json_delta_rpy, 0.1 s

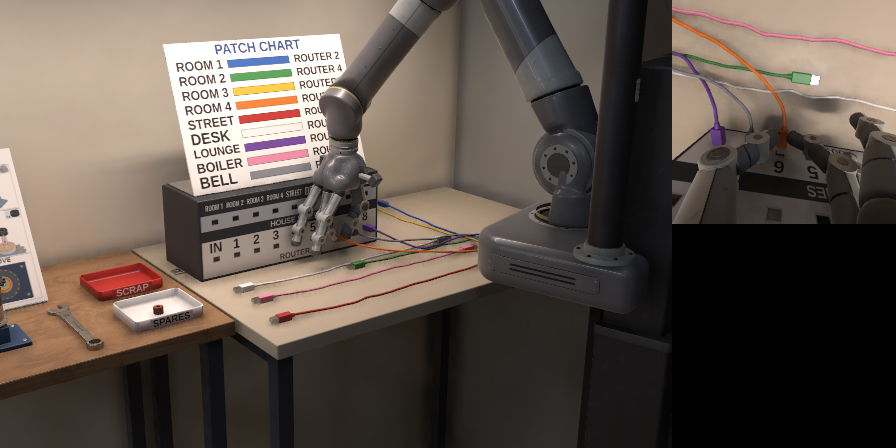R 558 21 58, 8 -4 -100, 15 99 -3, 8, tips 0 -18 175, 30 94 176, 0 13 177, -30 95 176. Base. Camera -509 1372 604, 60 -75 -29, -78 -62 0

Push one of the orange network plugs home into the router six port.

{"arm": {"position": {"x": 1.4, "y": -0.5, "z": 0.0}, "grip": 0.00}}
